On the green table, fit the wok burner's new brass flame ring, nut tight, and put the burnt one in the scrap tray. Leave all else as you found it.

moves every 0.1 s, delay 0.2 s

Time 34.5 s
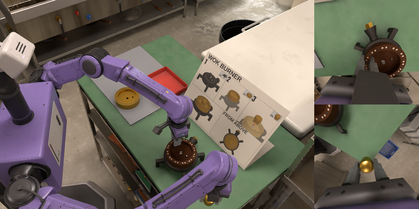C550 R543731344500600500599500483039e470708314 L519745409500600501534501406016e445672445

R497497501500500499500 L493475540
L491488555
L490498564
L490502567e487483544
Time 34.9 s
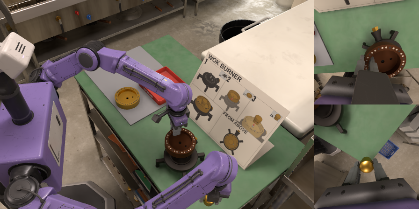C550 R542731344500600500599500483039e470708314 L517736418500600501534501406016e442667449

L489503566e487487544
R499498500 L489502567
L489503567
L489503567
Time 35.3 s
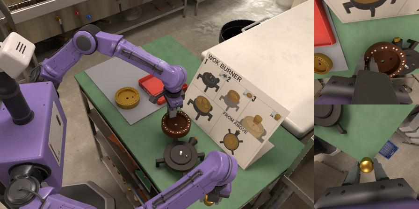C550 R542731344500600500599500483039e470708313 L514738441500600501534501406016e437661463

L489503566
L489502566
L489503566e487504538
L490503566
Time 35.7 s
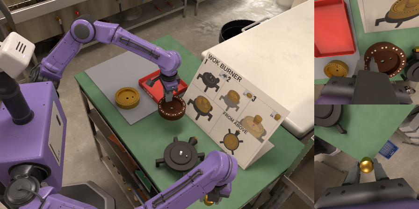C550 R543731344500600500599500483039e470708313 L511740465500600501534501406016e432658476

L489503566
L489503566
L489503565
L490505562
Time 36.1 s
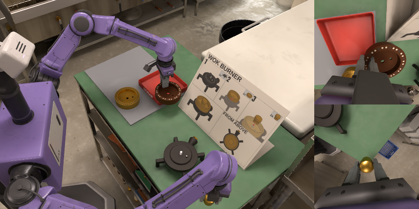C550 R543731344500600500599500483039e470708313 L508742489500600500534500406016e428660489

L492511550e494515525
L494515535
L497512517
hold
